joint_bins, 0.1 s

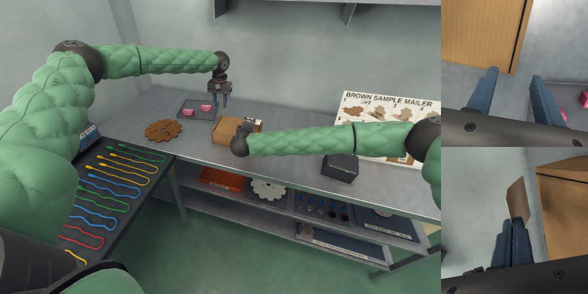R joints 85 15 -111 103 -1 -87 20, 845 121 156, 98 0 -18, -18 0 -98, 0. L joints 96 41 -107 79 97 -78 38, 927 305 169, 0 0 -100, -1 100 0, 40. Torso joints 664. Base. Camera 145 31 657, 69 24 -69, 33 -95 0

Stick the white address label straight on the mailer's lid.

127 122 129 123 129 127 127 1 128 128 128 128 128 128 128 92 128 128 128 128
